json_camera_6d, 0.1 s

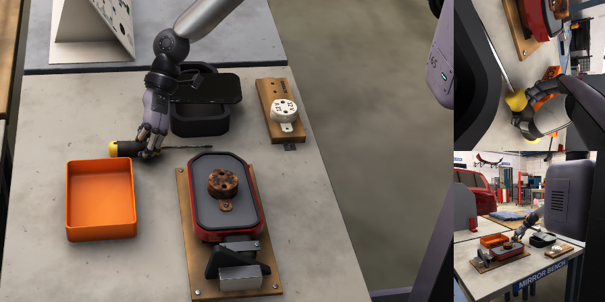R -161 -7 1420, -48 71 52, 19 66 -72, 23, tips 13 21 104, 20 56 105, 6 57 105, -8 34 50. Base. Camera 969, 6 -74 -67
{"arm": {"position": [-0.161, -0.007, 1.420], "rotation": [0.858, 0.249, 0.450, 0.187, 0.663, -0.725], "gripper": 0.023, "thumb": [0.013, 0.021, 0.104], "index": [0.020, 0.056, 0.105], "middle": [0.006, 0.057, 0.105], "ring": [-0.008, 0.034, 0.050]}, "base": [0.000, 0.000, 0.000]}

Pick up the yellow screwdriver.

{"arm": {"position": [-0.161, -0.009, 1.418], "rotation": [0.857, 0.250, 0.450, 0.187, 0.663, -0.725], "gripper": 0.008, "thumb": [0.016, 0.047, 0.094], "index": [0.018, 0.043, 0.101], "middle": [0.005, 0.042, 0.099], "ring": [-0.008, 0.034, 0.049]}, "base": [0.000, 0.000, 0.000]}
